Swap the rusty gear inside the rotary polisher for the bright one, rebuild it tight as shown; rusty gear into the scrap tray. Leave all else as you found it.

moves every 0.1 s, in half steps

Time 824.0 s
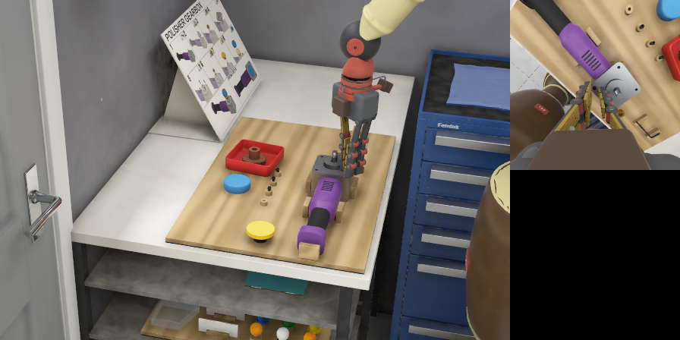C528 R553708652500600500439500580015e619560631

hold
hold
R503496499500500500485
hold
hold
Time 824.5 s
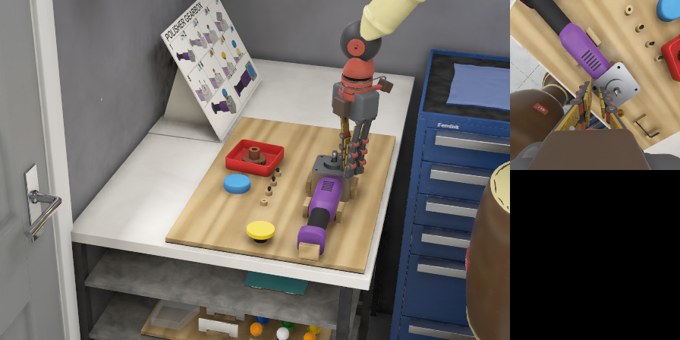C528 R553707652500600500439500579014e619560631

hold
R502498501
hold
hold
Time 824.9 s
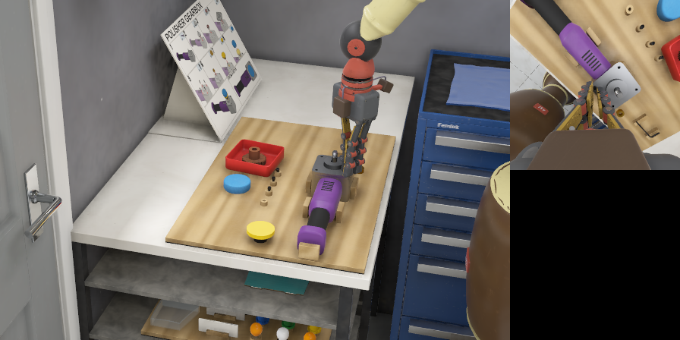C528 R554707652500600500439500579007e619560631

hold
R503498499500526500500
R504498498500570500500
R503498495499604502500
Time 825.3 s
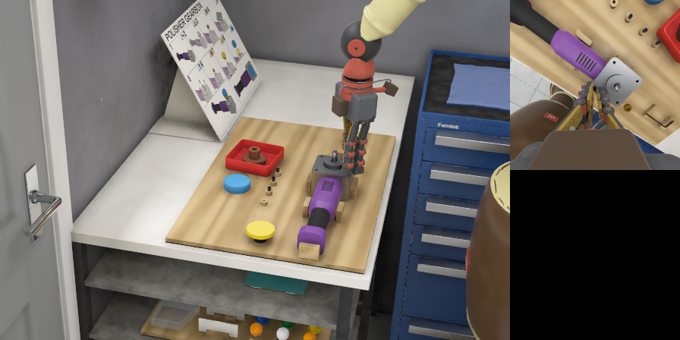C528 R554708651500600500466500594006e619560630

R503498495499618502500
R502498494500620500500
R500498496498620499500
R498498496499620502500
